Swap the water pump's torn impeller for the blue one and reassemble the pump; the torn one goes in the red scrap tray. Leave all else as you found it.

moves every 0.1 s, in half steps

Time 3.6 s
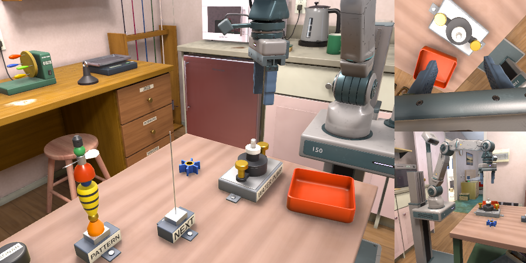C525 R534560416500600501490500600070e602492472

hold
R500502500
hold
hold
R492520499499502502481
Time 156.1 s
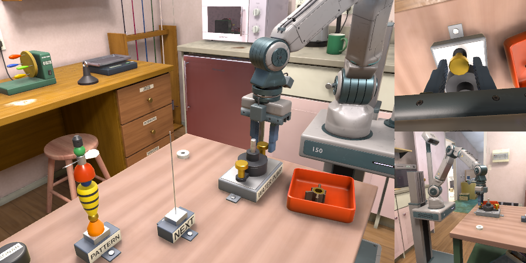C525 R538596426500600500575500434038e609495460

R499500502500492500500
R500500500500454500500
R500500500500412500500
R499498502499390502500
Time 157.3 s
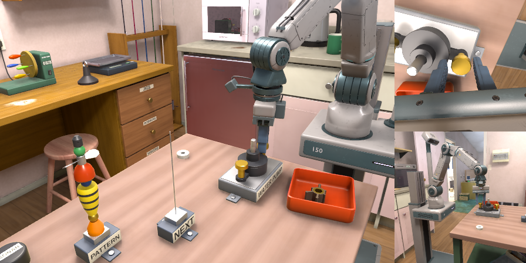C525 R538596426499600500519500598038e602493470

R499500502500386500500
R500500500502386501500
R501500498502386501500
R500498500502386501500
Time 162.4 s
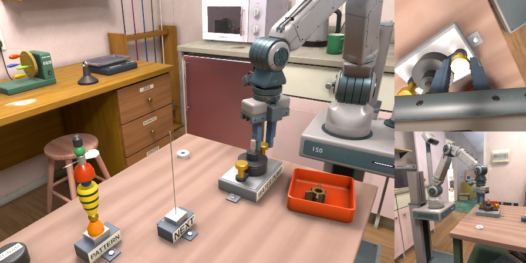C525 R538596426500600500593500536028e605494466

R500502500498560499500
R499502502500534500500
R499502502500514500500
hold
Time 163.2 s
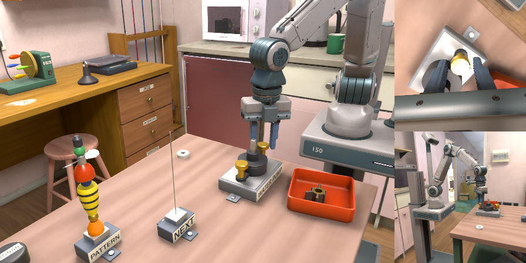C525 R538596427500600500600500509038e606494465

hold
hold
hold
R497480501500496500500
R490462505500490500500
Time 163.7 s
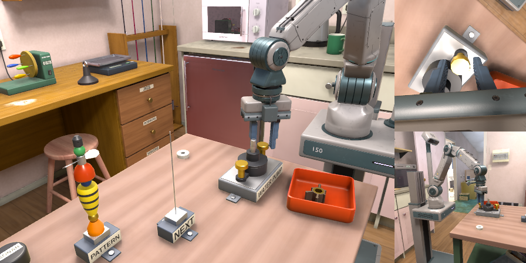C525 R538595427500600500600500509038e606494466

R470460515500484500500
R447472524500480500513
R425492529502478501500
R412506535502478501500
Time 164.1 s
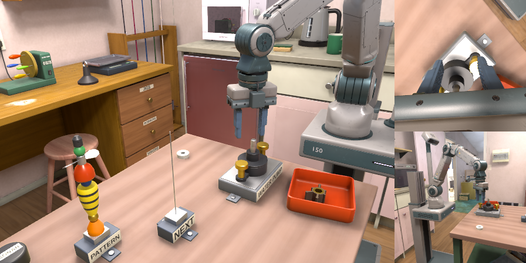C525 R528589431500600500597500523051e601494466

R406518540500480500500
R405522542500480500500
R406524540500480500500
R407524538500480500500
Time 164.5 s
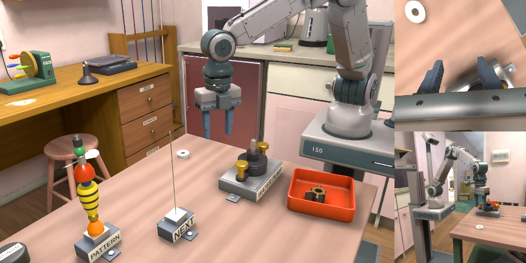C525 R508593440500600500593500538051e587502464

R409528539500480500500
R413534538499478502500
R431540529499478502500
R449544521499480502500
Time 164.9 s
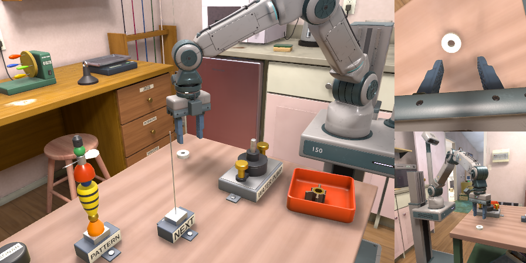C525 R490600448500600500586500552051e572511465

R471536511501486503500
R487528506502490501500
R496518501
R497510501
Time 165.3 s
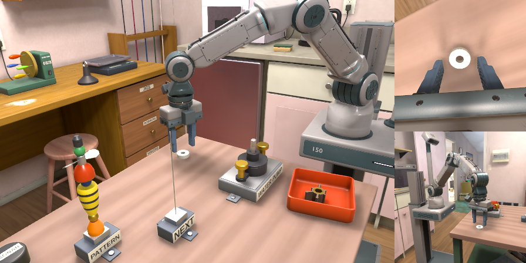C525 R486607450500600500581500559051e567516465

R500504500
hold
R500500500
hold
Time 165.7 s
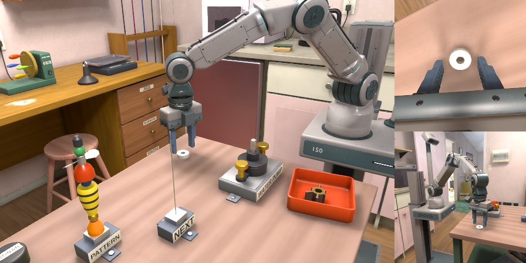C525 R486608449500600500581500559051e567516464

hold
hold
R501514498
R501526498498500499500
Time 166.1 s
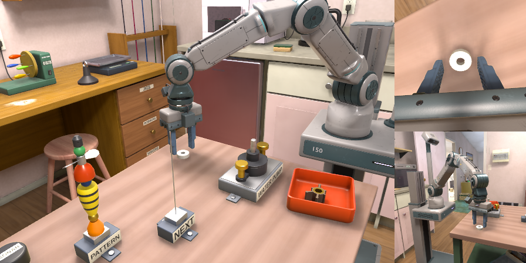C525 R486609449500600500581500559051e567516464

R500526500
R499516502
hold
R503502499
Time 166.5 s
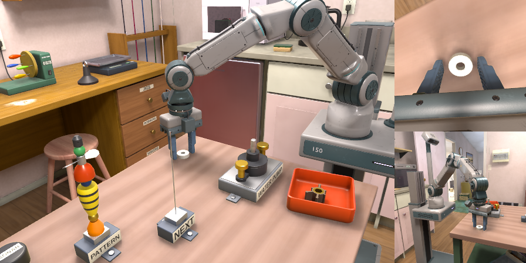C525 R486612449500600500581500558051e566518464

R500500500500500500460
R500500500500500500460
R500500500500500500464
hold
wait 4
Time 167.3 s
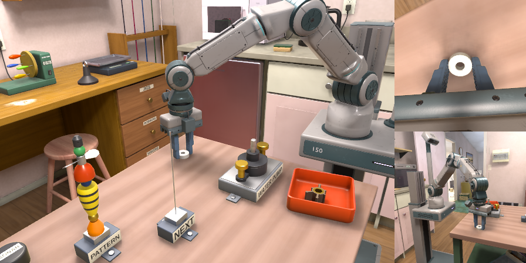C525 R486612449500600499581500558034e566517464

R508476496500496500500
R517452489500492500500
R539434473500488500500
R559432457500482500500
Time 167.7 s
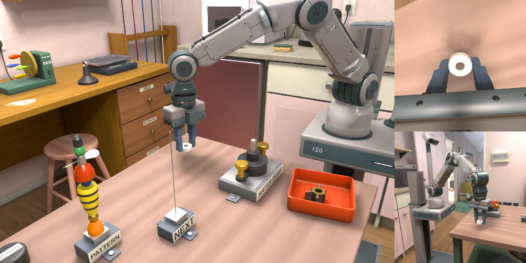C525 R488606448500600499579500561034e570513465

R574436445502480501500
R579444440500480500500
R580450439500480500500
R582452439500480500500
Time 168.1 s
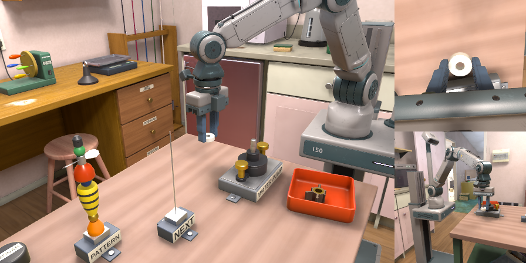C525 R506592434500600499568501574034e584503464

R584452440500480500500
R582452439501480498500
R574458443501478498500
R566470449500480500500
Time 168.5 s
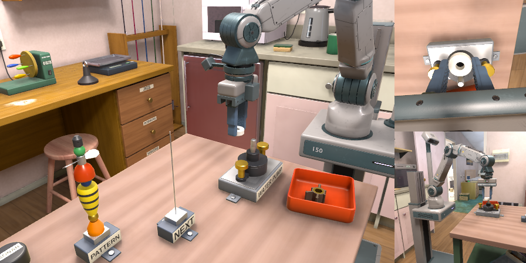C525 R521583422500600500557500582034e595497465

R548490464500482500500
R529506478500484500500
R512514489
R503512497
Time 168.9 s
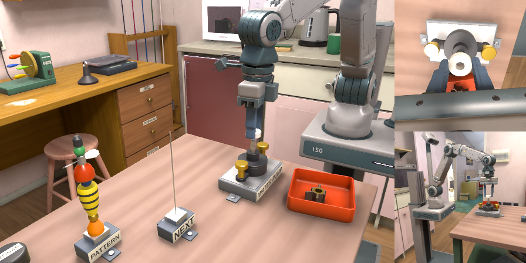C525 R530582415500600500546500589034e599496465

R502508501
hold
hold
R498498499500498500500
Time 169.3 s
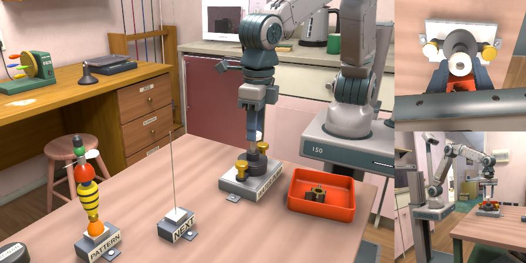C525 R530583415500600500546500589034e599496465

hold
hold
R500504500
R500510500
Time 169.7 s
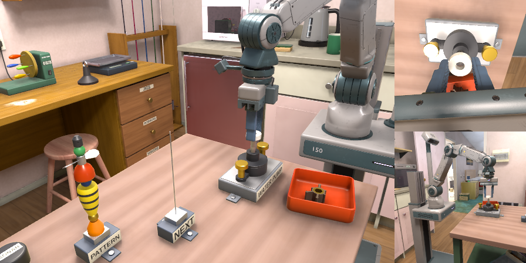C525 R530583415500600500546500589034e598496465

R500520500
R500526500
R500524500
R500520500
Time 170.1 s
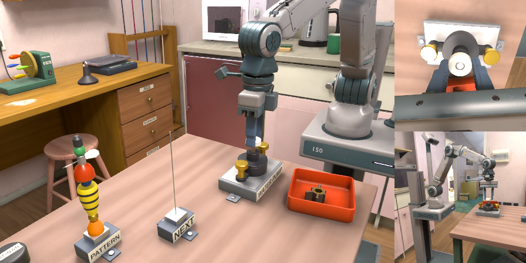C525 R530587415500600500546500589034e598497464

R500512500
hold
hold
R500516500
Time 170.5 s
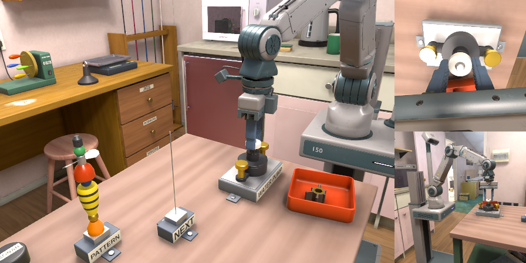C525 R530588415500600500546500589034e598497463

R500528500
R500530500
R500522500
R500518500
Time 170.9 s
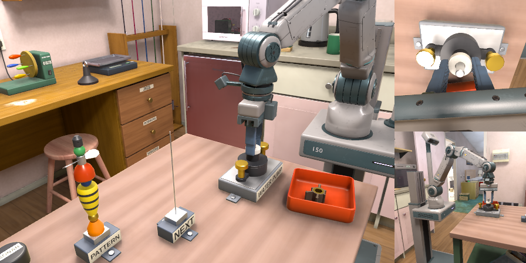C525 R530592415499600500546501589034e597498462

R500520500
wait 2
R500512500
R500506500501500498512
R500504500
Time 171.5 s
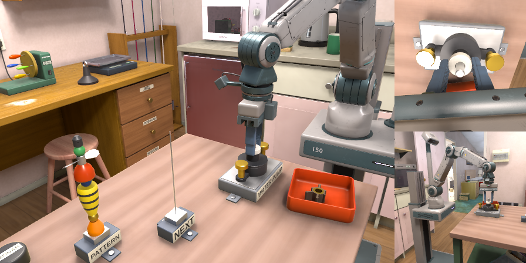C525 R530592415500600500546500589034e597498462

hold
hold
hold
hold
hold
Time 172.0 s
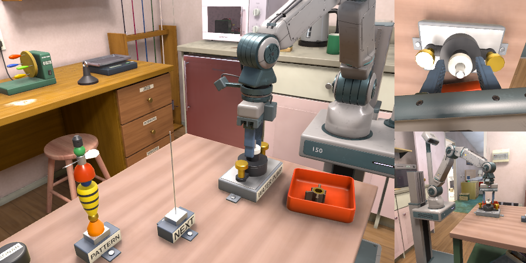C525 R530592415500600500546500589046e596498462

R500474500500500500540
R502446501500500500540
R504422506499500502540
R511416512500500500525
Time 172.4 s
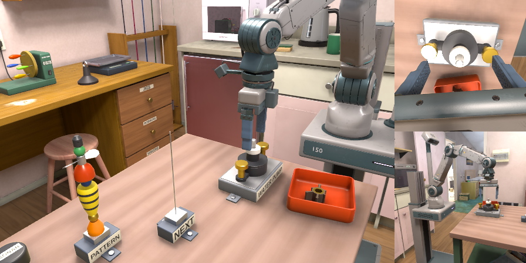C525 R530582416500600500546500589095e599496465

R524428523
R535452533
R535474533
R528488524
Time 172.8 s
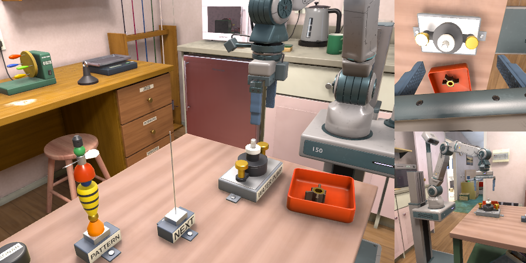C525 R537571421500600500546500589110e605491473

R518498515500500500500
R511500510
hold
hold
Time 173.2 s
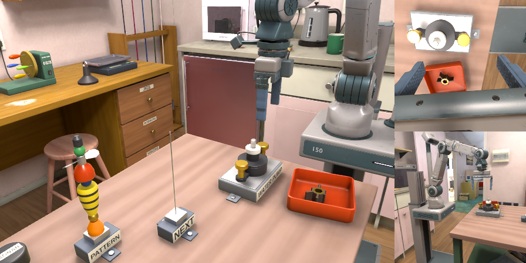C525 R539570424500600500546500589110e608489476

hold
hold
hold
hold
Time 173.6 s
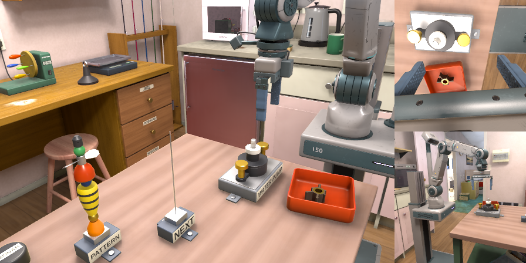C525 R539570424500600500546500589110e608489476

hold
hold
hold
hold
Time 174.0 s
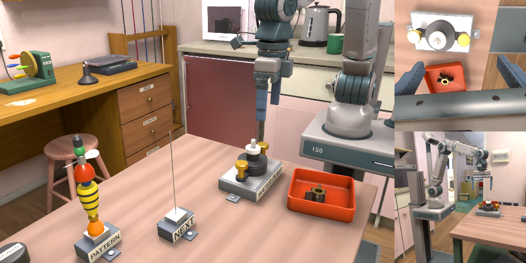C525 R539570424500600500546500589110e608489476

done
